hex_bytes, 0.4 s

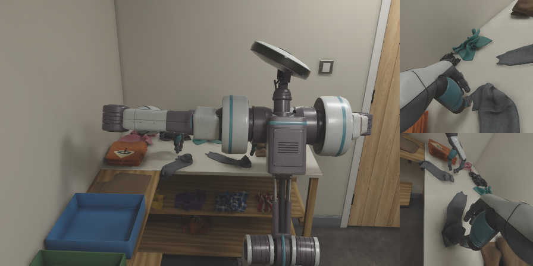R 261 933 1855, 0 100 1, -74 -1 68, 43, tips 21 27 153, 29 90 155, 6 90 155. L -130 964 1936, -1 100 -1, -23 -1 -97, 12, tips 22 -44 151, 30 -75 153, 6 -77 153. Base. Camera 1815, 0 41 91, 100 0 0

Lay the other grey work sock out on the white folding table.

80980890D8008008009E48008008008008008008008008008007F58F6800800800C7D800800800800800800800800800800800800
